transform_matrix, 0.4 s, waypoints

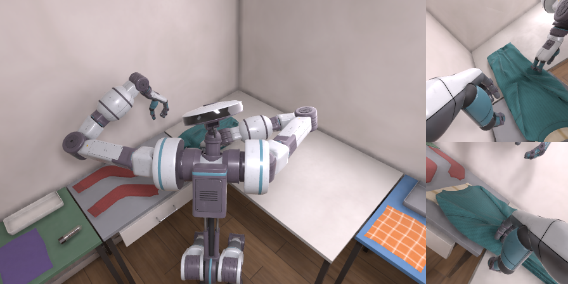R 454 79 51, 3 3 -100, 60 80 4, 50, tips 21 22 153, 30 93 155, 6 93 154. L 550 369 288, -17 17 -97, -72 65 24, 40, tips 21 -28 153, 30 -88 154, 6 -88 154. Base. Camera -788 -133 1292, 74 10 -66, 9 -99 -5
right matrix: -0.796 0.604 0.030 0.454 0.605 0.796 0.030 0.079 -0.006 0.043 -0.999 0.051; gripper: 0.050; thumb: 0.021 0.022 0.153; index: 0.030 0.093 0.155; middle: 0.006 0.093 0.154
left matrix: -0.674 -0.718 -0.174 0.550 -0.739 0.653 0.165 0.369 -0.005 0.240 -0.971 0.288; gripper: 0.040; thumb: 0.021 -0.028 0.153; index: 0.030 -0.088 0.154; middle: 0.006 -0.088 0.154
base: 0.000 0.000 0.000

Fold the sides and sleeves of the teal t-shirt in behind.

right matrix: -0.797 0.604 0.023 0.433 0.604 0.796 0.030 0.055 -0.001 0.038 -0.999 0.020; thumb: 0.022 0.023 0.153
left matrix: -0.674 -0.718 -0.174 0.550 -0.739 0.653 0.166 0.368 -0.005 0.240 -0.971 0.288; thumb: 0.021 -0.027 0.153; middle: 0.006 -0.089 0.154
